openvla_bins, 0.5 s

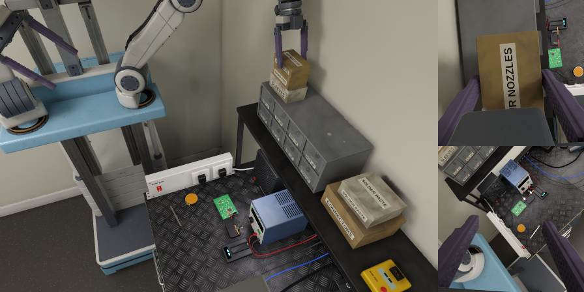R -346 -173 627, 68 46 57, -38 89 -26, 80. L 231 -266 906, 14 89 44, -93 26 -24, 74. Camera 1122, 0 -69 -73

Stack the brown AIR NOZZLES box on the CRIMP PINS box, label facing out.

128 128 128 128 128 128 255 128 119 119 128 128 128 255
